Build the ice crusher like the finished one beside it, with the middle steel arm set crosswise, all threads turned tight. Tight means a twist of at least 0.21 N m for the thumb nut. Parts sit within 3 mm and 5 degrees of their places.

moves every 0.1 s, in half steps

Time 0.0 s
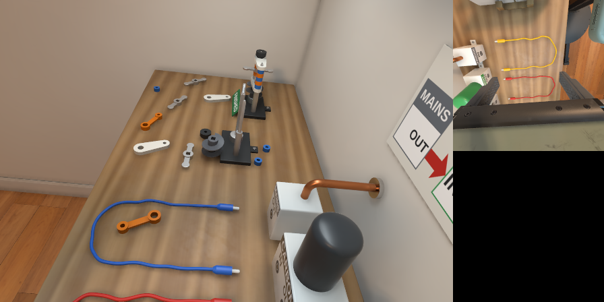C540 R477549230500600500400500503110e388485216

hold
B503500497
B509500488
B519500475
B529500463
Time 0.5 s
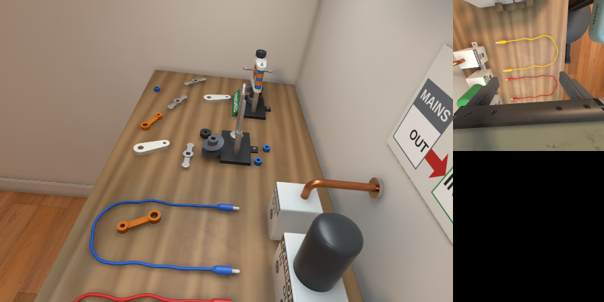C540 R479549230500600500400500508110e389485220

B537501452
B544503443
B551505435
B556508430
B558512426
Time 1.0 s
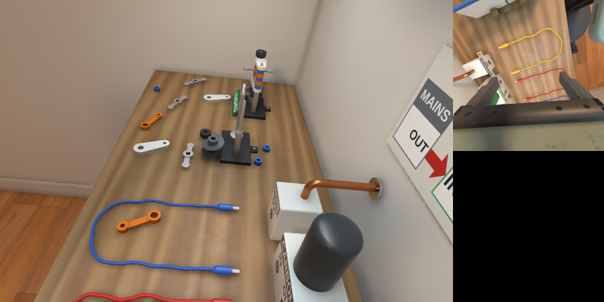C540 R483549231500600500405500531110e393485241

B558516424
B557518425
B553520428
B548523432
B542523439
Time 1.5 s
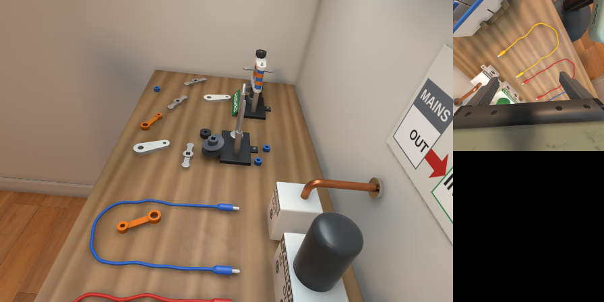C540 R479549233500600500417500556110e397485268

B535521447
B527518457
B519514468
B512509481
B505503492
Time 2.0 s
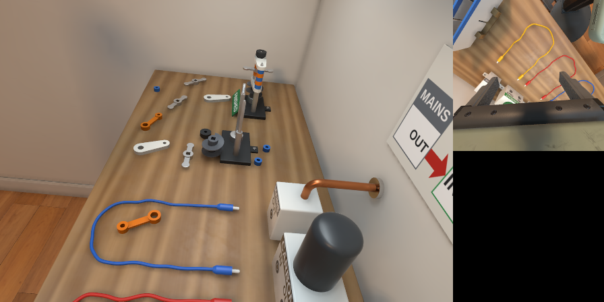C540 R475549234500600500425500566110e398485281

hold
hold
hold
hold
hold
R503510526498496501500
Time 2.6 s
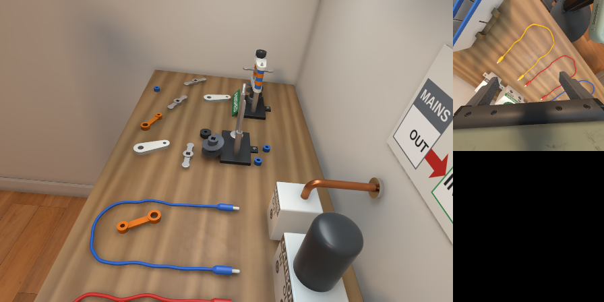C540 R475549233500600500425500566110e398485281

R507520556497492502500
R510528586495486503500
R512534606494482506500
R514538614492478507500
R515540616492476507500
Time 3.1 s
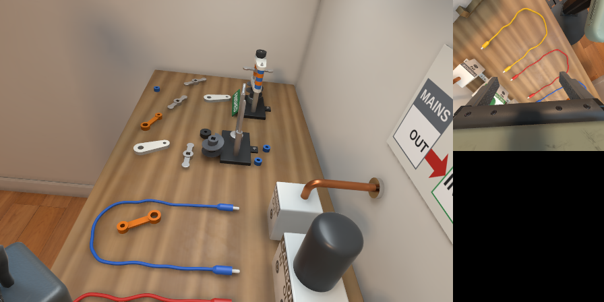C540 R478557257496600494416500555110e394484283

R514540617491474505500
R514540617491472505500
R515540616489470504500
R515540616489470504460
R516538617489470504500
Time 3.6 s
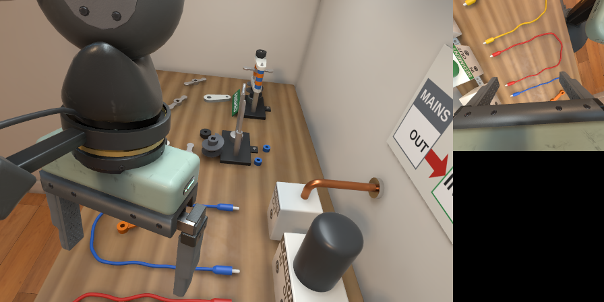C540 R482568290495598483405500530108e399485290

R517538615489470504500
R517540615488468502500
R517540615487468501500
R518540616487468501500
R518540616488468500500
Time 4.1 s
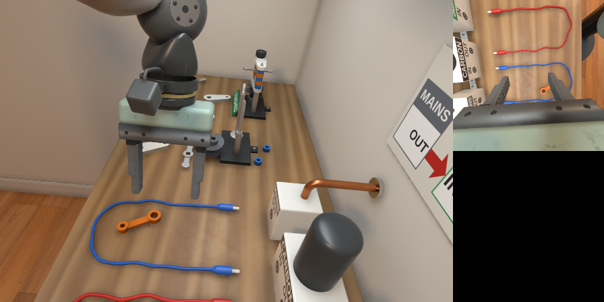C540 R487579322500595469400500500070e410490305

R518538616487470498500
R518538616487470498500
R518540616489470497500
R520540615489472497500
R519540618489474497500
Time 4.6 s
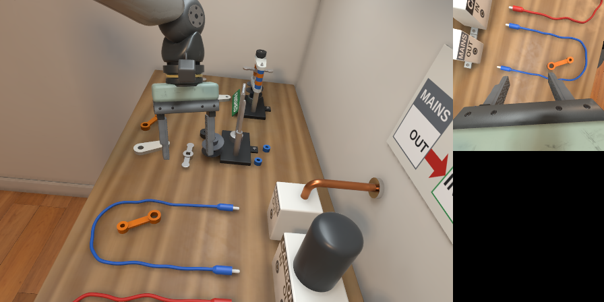C540 R491590354512591459404500472070e421501325

R519540618491476496500
R519538614493478495500
R518534605494480497500
R514528584496484498500
R509520560498490497500
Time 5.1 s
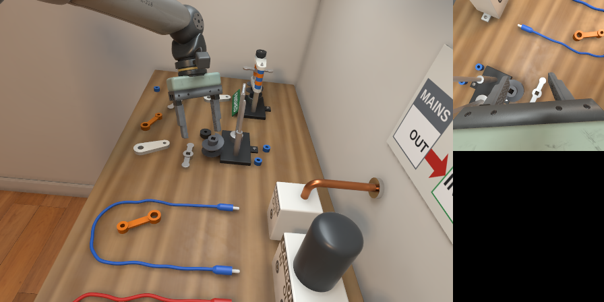C540 R496600384522587456411499454070e427520344

R506510531499496498500
hold
hold
hold
hold
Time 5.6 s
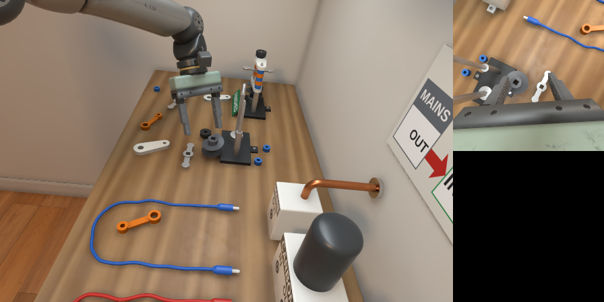C540 R497601388524587456412500452070e428523347

hold
R515506505503500498500
R530512513508500498500
R533520513508498498500
R527526510506498499500
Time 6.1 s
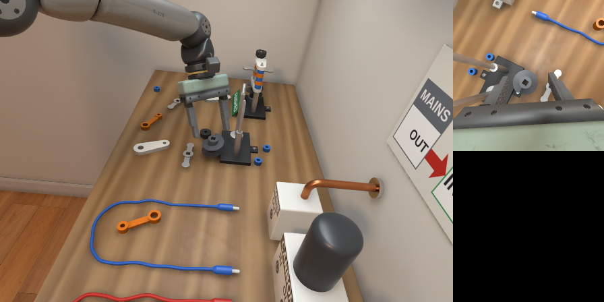C540 R502605390525588460412503452070e430526348

R517538506
R508550502
R501552502
R500548500
R500532500
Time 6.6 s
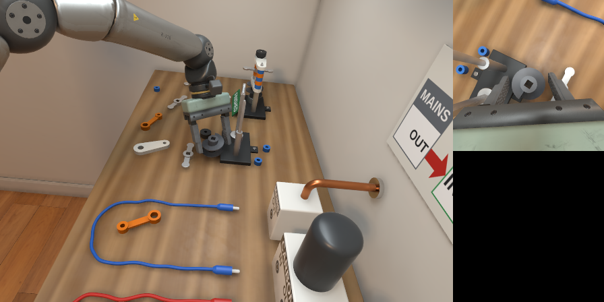C540 R504617391525589461412504452070e433532350

R500518500
hold
hold
R500498500502500499460
R500500500500500500460
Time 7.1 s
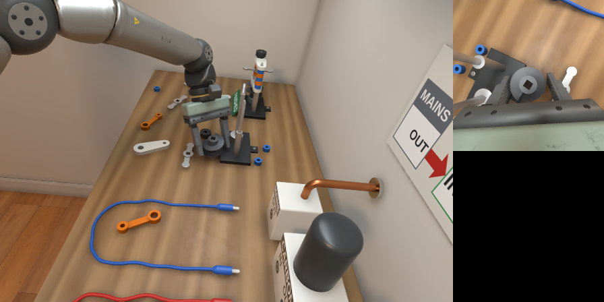C540 R504618391526589462412504452055e433532350

R500500500500500500460
R500500500500500500490
R500500500500500500490
R500500500500500500490
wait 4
R497476499500494500500
R492450493498484501500
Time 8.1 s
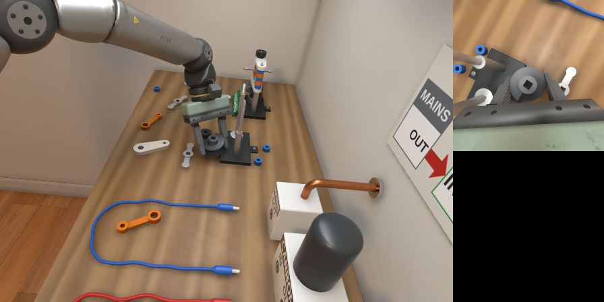C540 R504618391526589462413504451055e433531350

R469438474497466499500
R445448453496448500500
R426470439496436500500
R418498434496432500500
R418520434495434499500
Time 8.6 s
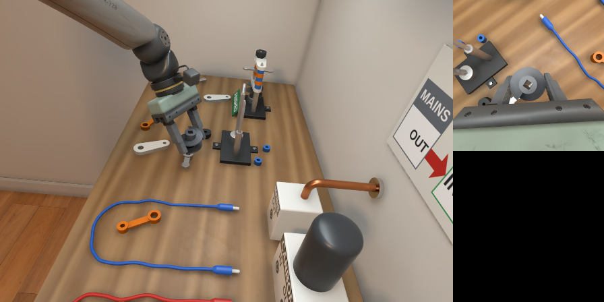C540 R489606378543587477448503415055e417504333

R424532440495442499500
R442538455496460500500
R463534471497476502500
R483520487499488503500
hold
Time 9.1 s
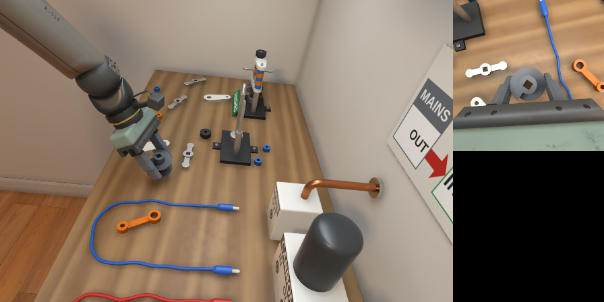C540 R475614368549587490480500402055e409497325

hold
hold
R500512500
R500522500499500498500
R500518500
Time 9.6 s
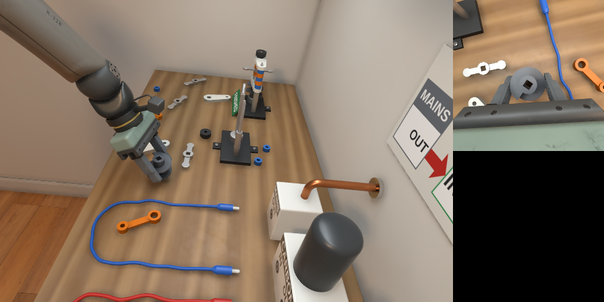C540 R476617368549587490480500402055e410498326

R500510500
R500506500
R500504500
R500502500
hold
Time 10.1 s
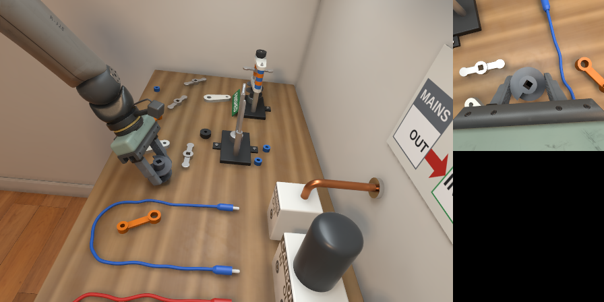C540 R475618368549586490480500402055e410498328

hold
R500500500500500500523
hold
hold
hold
R499500498500514500500
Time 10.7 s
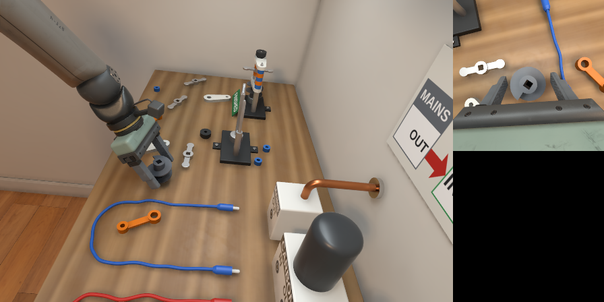C540 R475618368549586490480500402078e410498328

R500500496500540500500
R498502497500566500500
R497502495500586500500
R495502496500596500500
R495502496500600500500
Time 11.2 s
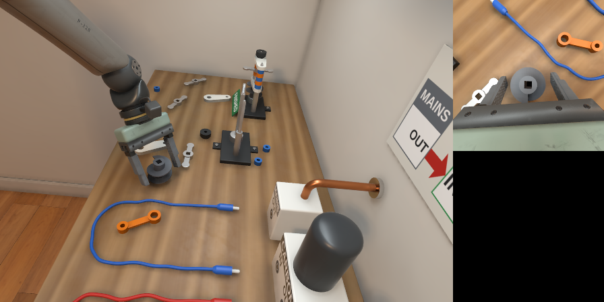C540 R475619366533587463425501434078e414506337

R494502497500600500500
R494502497501600502500
R492502498501600502500
R493502500498600501500
R492502502498600501500
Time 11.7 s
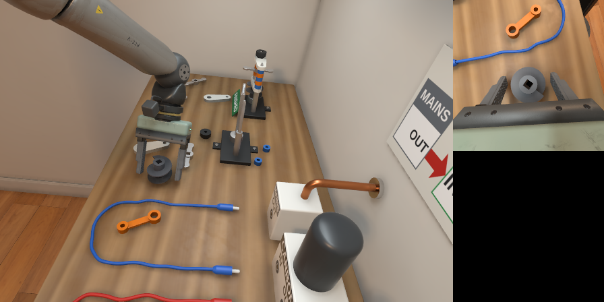C540 R473619366488587451403500525078e426517343

R493502504500602500500
R495500503500590500500
R497500502500568500500e516504491
R498502504500542500500
R498502501500518500500
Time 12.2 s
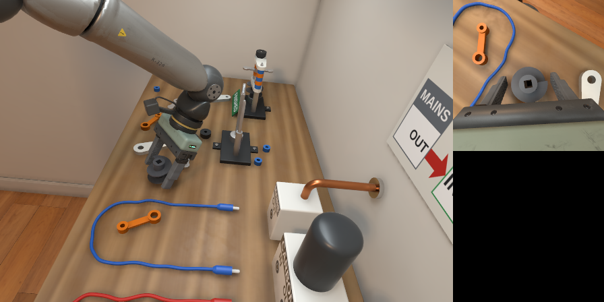C540 R471619367459586472444500583078e432520341

R500500500
hold
hold
R500500500502498499460
R500500500502496499460
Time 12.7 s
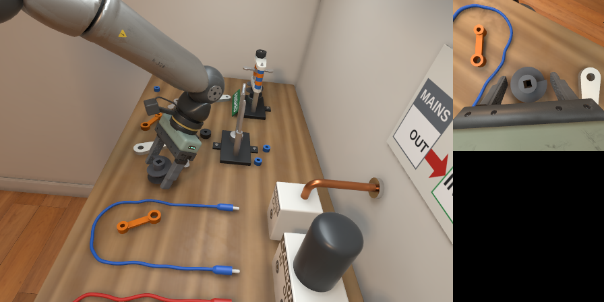C540 R471619367458587473446500584073e432520341

R500500500500498500460
R500502500500500500490
R500502500500500500490
R500502500500500500490
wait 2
R502476499500490500500
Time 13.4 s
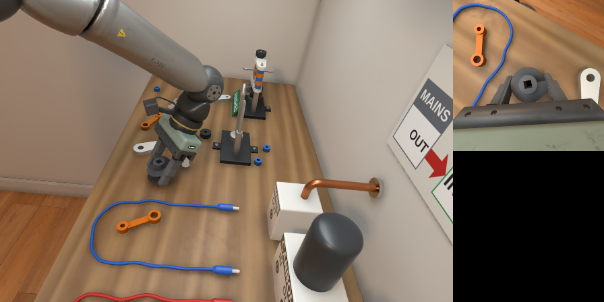C540 R471619367459587472444500583055e432520341

R504448500500476500500
R515424505500456500500
R526414513500440500500
R534416520498432501500
R542424525498428501500
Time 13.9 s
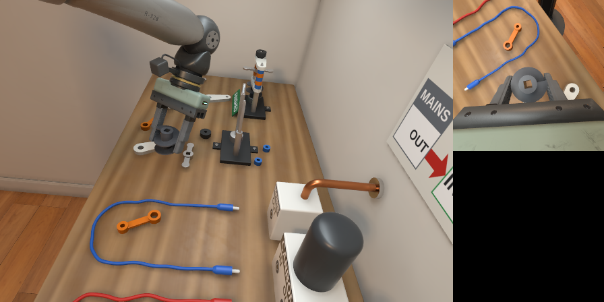C540 R478598370477587456411500545055e427516340

R546434529500428500500
R547440530500428500500
R547446533500428500500
R549450537499428498500
R552452539499428498500
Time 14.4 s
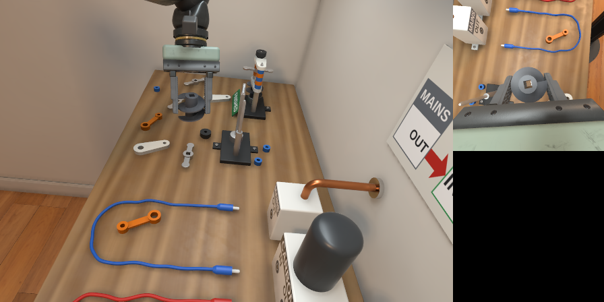C540 R491582379511587451402500478055e425516342

R553454541500428500500
R555458544502428499500
R556458549502428499500
R560460553500426500500
R562464557500428500500
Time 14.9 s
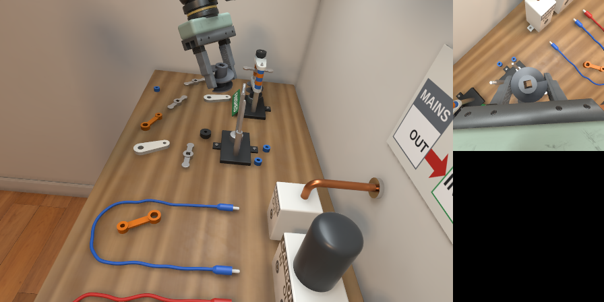C540 R507570393539587469439499420055e426516341

R565468562502430499500
R568476562502434499500
R556496553502448499500
R539514535502466499500
R517512518500482500500
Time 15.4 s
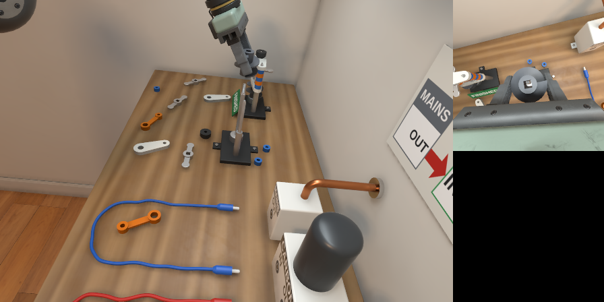C540 R521568406549587491482500402055e434522342

hold
hold
R500502500
R500504500
R501514502
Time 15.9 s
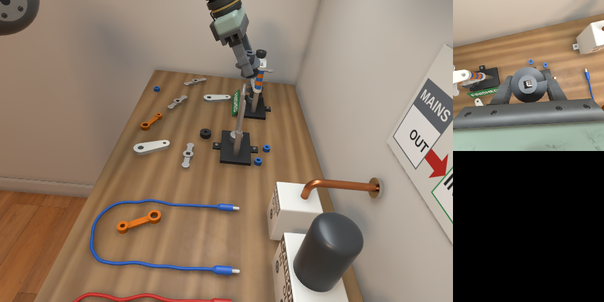C540 R521568407549587492484500401055e434523342

R501524502
R500526500501500502500
R500520500
R500518500
R498520501
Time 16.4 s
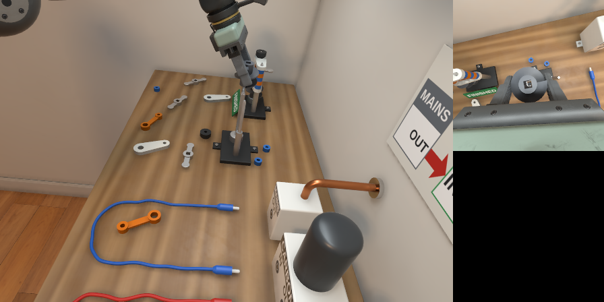C540 R521575407549587492484500401055e435523342

R498522501
R500524500
R500528500
R500530500
R500542500
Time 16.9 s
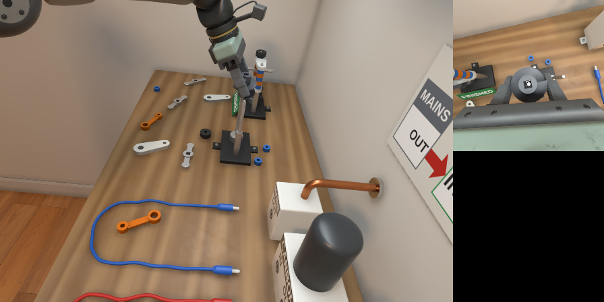C540 R521582407549587492484500401055e435524342

R500554500
R500564500
R500570500
R500572500
R500568500
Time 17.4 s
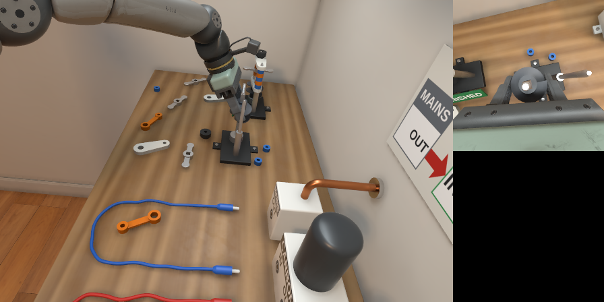C540 R521601407549587492484500401055e436527344

R500562500
R500552500
R500536500
R500524500
R500510500
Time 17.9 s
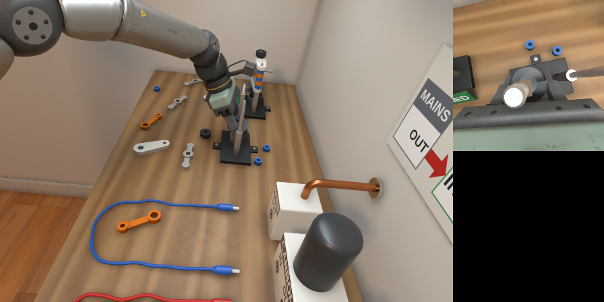C540 R521612407549587492484500401055e437531346

hold
hold
R500502500500500500510
hold
hold
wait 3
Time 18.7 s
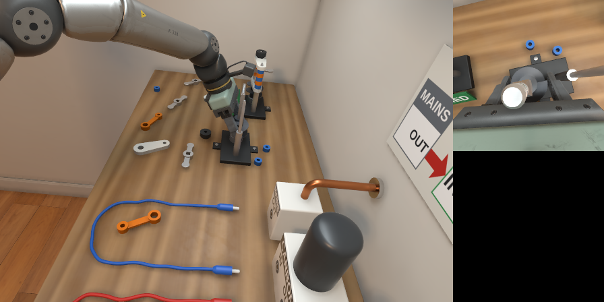C540 R521612407549587492484500401065e437531346

R500476500
R498448501
R491422505500498496500
R479416512499494494500
R455440537499490489500
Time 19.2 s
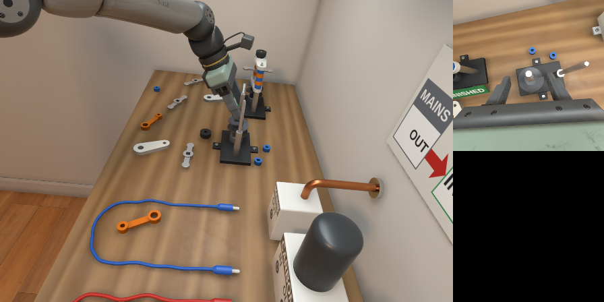C540 R517595409552585493487501401065e434524344

R436474565497486483500
R437506587497482479500
R449520596499480478486
R463534600499480478500
R472538604500478477500
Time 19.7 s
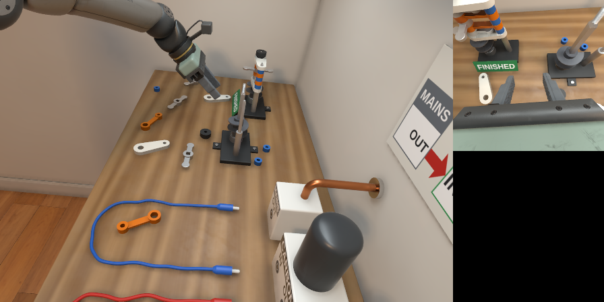C540 R503599434568573503504500400051e421528355

R483542604503480477500
R491542604503480477500
R495546600502482480500
R500548588503486485500
R504544563503490489500
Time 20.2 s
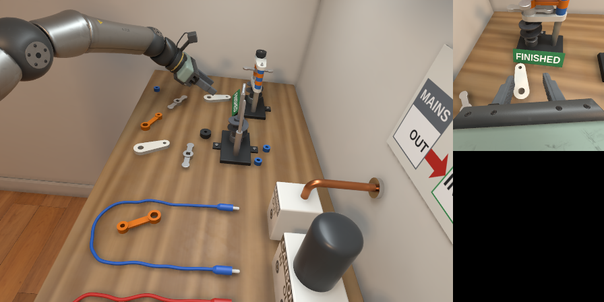C540 R500611460578560516520500402051e418553369

R505536536502492492500
R504520516
hold
hold
hold
